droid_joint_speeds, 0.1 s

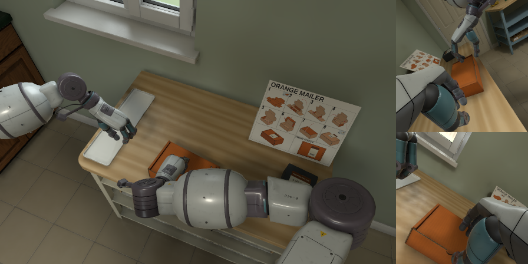R joints 114 27 -112 129 32 -94 117, 593 13 953, 20 -3 -98, 97 -13 20, 48, tips 21 23 153, 29 95 156, 6 88 153. L joints 79 61 -59 101 108 -67 -55, 660 255 972, 1 -8 -100, -11 99 -8, 15, tips 21 -40 154, 30 -75 154, 6 -75 154. Torso joints 484. Base. Camera 224 -156 1823, 55 15 -82, 34 -94 6

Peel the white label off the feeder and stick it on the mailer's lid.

[0.00, 0.00, 0.00, 0.01, 0.00, 0.00, 0.00, 0.39, -0.003, -0.108, -0.015, -0.025, 0.100, -0.016, 0.006, -0.082, -0.195, 0.00, 0.00, 0.00, 0.01, 0.00, 0.00, 0.00, 0.87, 0.000, 0.000, 0.000, 0.000, 0.000, 0.000, 0.000, 0.000, 0.000, 0.000, 0.000, 0.000, 0.00]
